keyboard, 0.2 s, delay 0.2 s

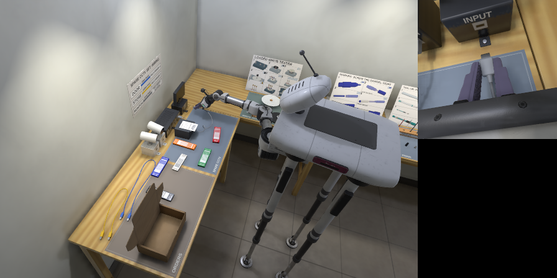R -24 1207 1580, -68 69 25, 33 -1 94, 19. Base. Camera 1276, 4 70 71, 100 -6 0

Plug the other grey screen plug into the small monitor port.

> a14 f4 w4 i1 x19
